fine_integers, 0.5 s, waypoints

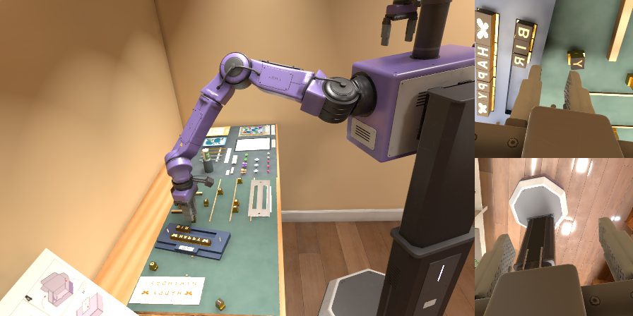R 376 -195 499, 0 0 -100, 0 -100 0, 94. L 217 696 72, 0 0 -100, 87 -49 0, 28. Base. Camera -594 673 729, 85 -17 -50, -26 -96 -11
37555,-19510,49851,-31410,-14,-17,9400,21656,69614,7164,27067,15936,34,2801,0,0,0

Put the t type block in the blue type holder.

37613,-19578,49822,-31400,-13,-8,9400,31884,64109,6232,25150,18748,13,2801,-2,-2,1
